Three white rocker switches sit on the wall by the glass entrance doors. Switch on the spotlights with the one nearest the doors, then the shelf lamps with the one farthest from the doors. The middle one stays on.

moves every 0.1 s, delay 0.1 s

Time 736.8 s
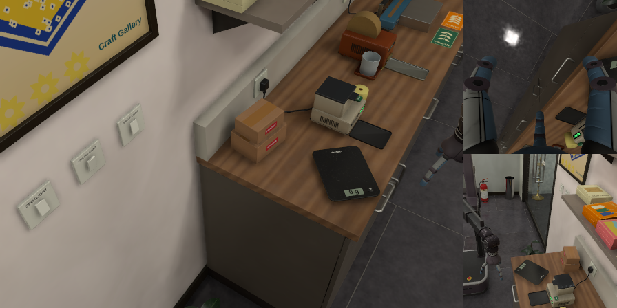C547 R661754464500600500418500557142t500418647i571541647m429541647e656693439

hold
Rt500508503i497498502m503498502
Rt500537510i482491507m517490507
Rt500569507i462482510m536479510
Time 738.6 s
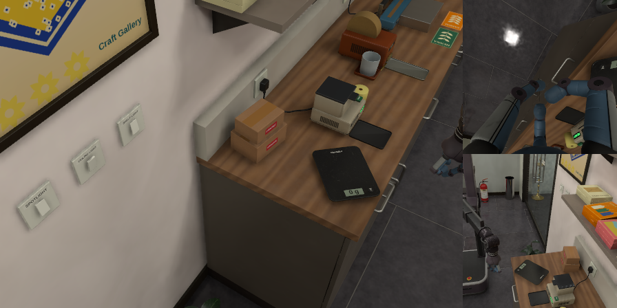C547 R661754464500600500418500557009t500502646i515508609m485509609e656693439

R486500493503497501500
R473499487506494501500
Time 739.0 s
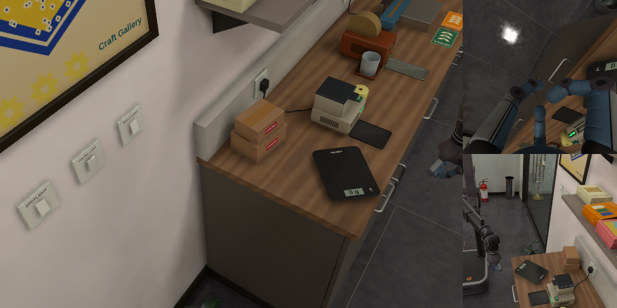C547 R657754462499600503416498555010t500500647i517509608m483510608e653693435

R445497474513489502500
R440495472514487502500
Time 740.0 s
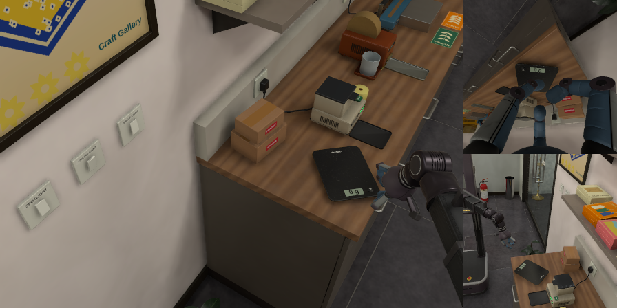C547 R605748440485591540404477516010t500500647i517509608m483510608e615693391

R440487473513488503500
R440486474513488502500
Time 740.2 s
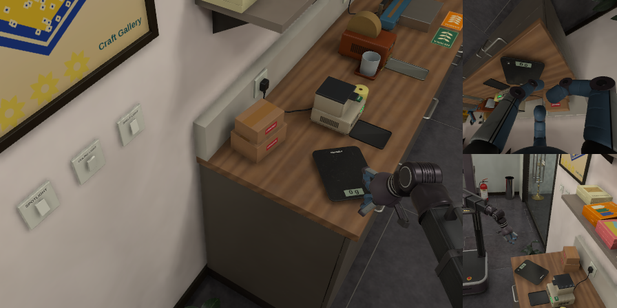C547 R593746436481587546403475507010t500500647i517509608m483510608e608693383

R440486474513488502500
R440485474512489503500
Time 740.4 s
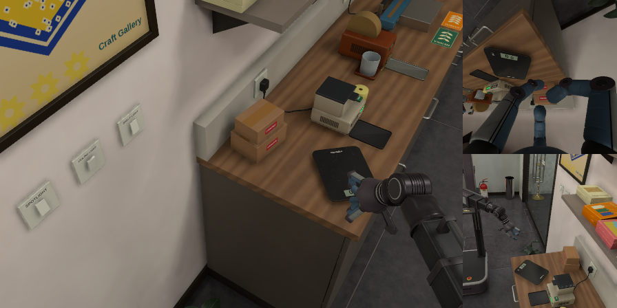C547 R582744431476583551404474497010t500500647i517509608m483510608e601693375

R440485474512489503500
R440484475512489503500
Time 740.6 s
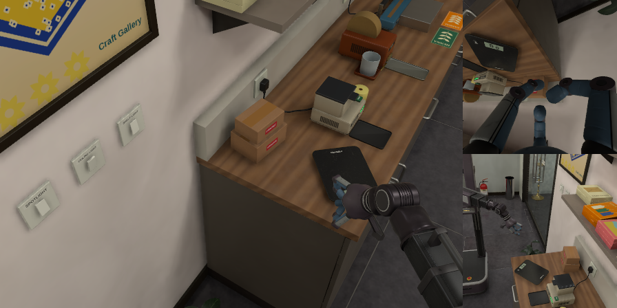C547 R571741427472578555404474488010t500500647i517509608m483510608e595693369

R440484475512489502500
R441484475512489502500
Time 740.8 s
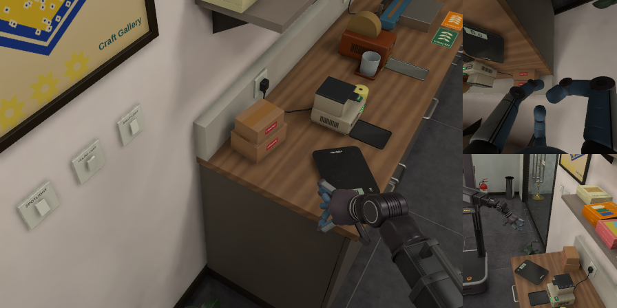C547 R560738423467574559406473480010t500500647i517509608m483510608e588693363

R441483475511489502500
R441483475511489503500
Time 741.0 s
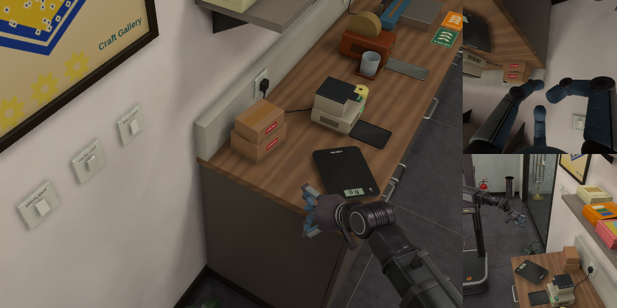C547 R549735418462569562407474472010t500500647i517509608m483510608e582693357

R440483476511489503500
R440484476511490503500
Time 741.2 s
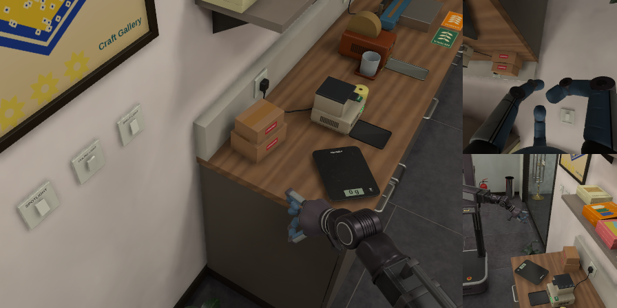C547 R539732414457564564410476464010t500500647i517509608m483510608e576692352

R439484476511490503500
R439484476511490503500
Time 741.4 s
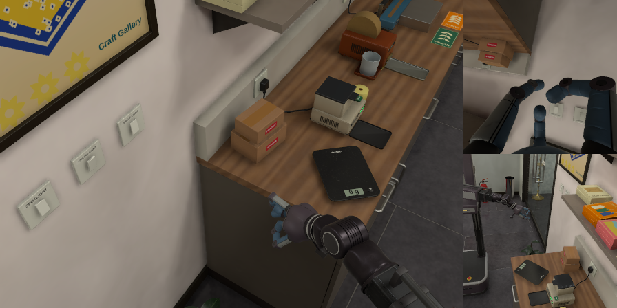C547 R528729410453559565413477457010t500500647i517509608m483510608e569692348

R440484477511490502500
R440484478510490502500
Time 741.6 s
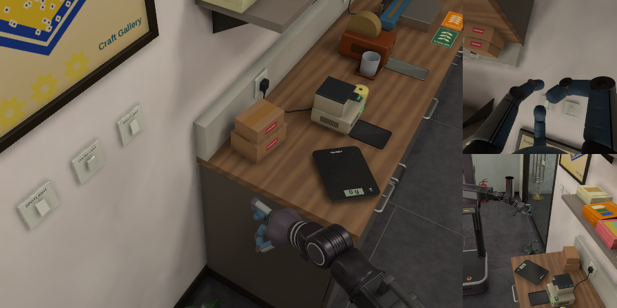C547 R516726406448554566416479451010t500500647i517509608m483510608e563693345

R439485478510491502500
R439485478509491502500
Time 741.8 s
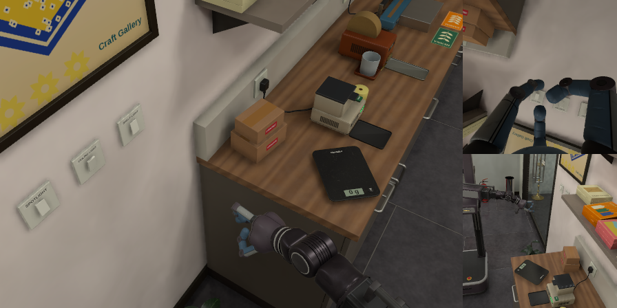C547 R505723402444549566419482444010t500500647i517509608m483510608e556693342

R438485478509491502500
R438485479509491502500
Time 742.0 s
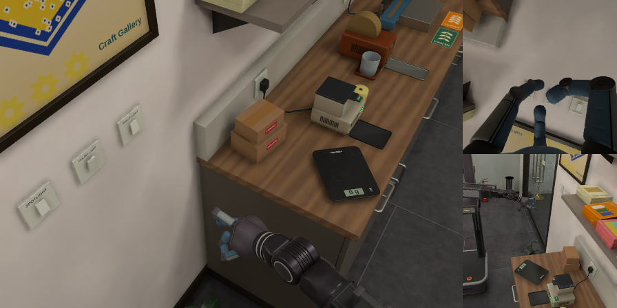C547 R494720398440545566422485439010t500500647i517509608m483510608e548693339

R438485480509491502500
R438486480509492502500
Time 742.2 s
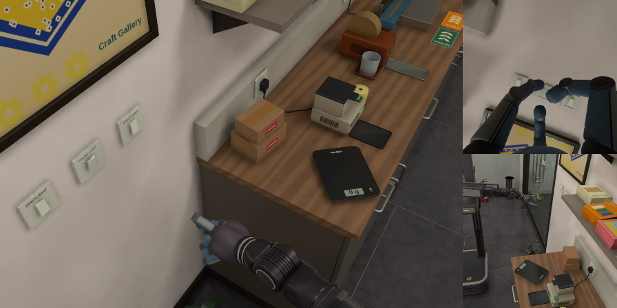C547 R483718394436541565426487434010t500500647i517509608m483510608e541693337

R437487481508492502500
R436488482508493502500
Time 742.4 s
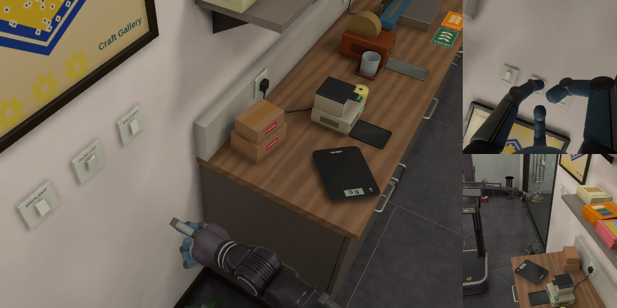C547 R472715391432536564429490430010t500500647i517509608m483510608e533693336

R436489483507493501500
R436490485507494501500
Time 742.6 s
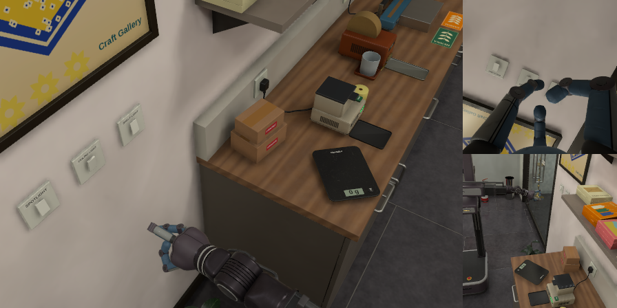C547 R460713388429533562433493426010t500500647i517509608m483510608e524693334

R436490487506494501500
R438492491505495501500
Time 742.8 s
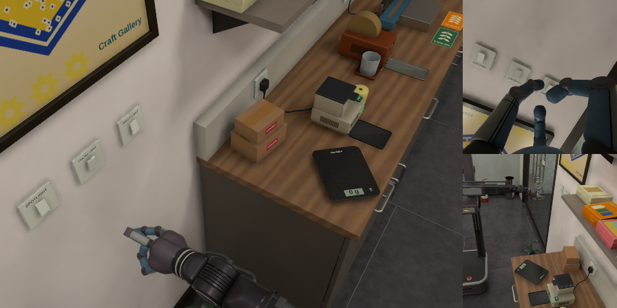C547 R448711385426530561435496424010t500500647i517509608m483510608e514693334

R443494495504496501500
R454496500
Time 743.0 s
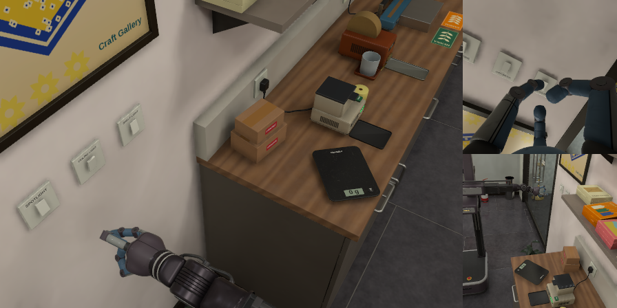C547 R437709383424527559438499421010t500500647i517509608m483510608e505693333

R465497504501498501500
R479498505
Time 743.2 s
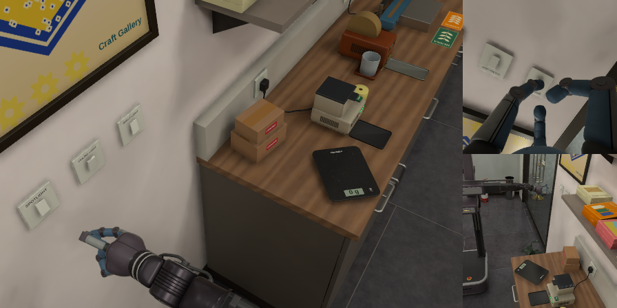C547 R427709383423526559439500420010t500500647i517509608m483510608e496693334

hold
hold
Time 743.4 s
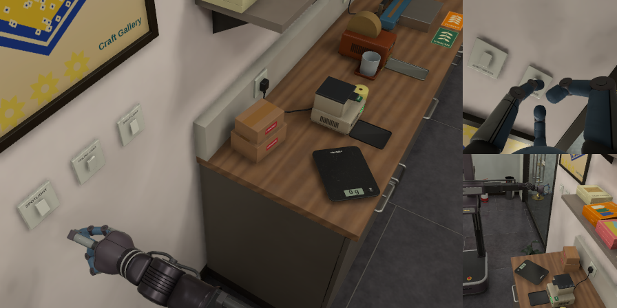C547 R423708384423525558440500420010t500500647i517509608m483510608e492693336

hold
hold
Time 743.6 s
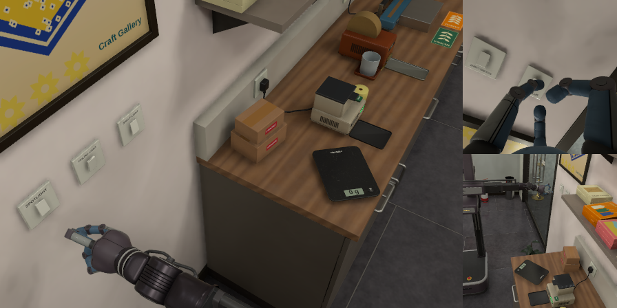C547 R422708384422525558440500420010t500500647i517509608m483510608e491693336

hold
hold
hold
